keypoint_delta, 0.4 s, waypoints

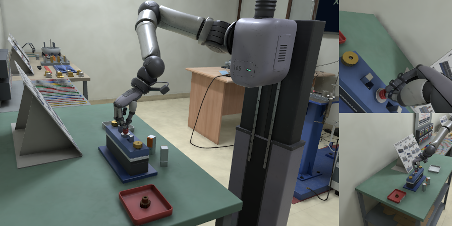R -121 306 804, 0 100 0, -87 0 -50, 0, tips 13 36 104, 20 44 105, 6 42 105, -8 34 54. Base. Camera 436, 2 31 95, 100 -5 0

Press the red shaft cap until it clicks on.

R501512500504500503496500499t501511496i499496499m499494498r500500496 B500500500
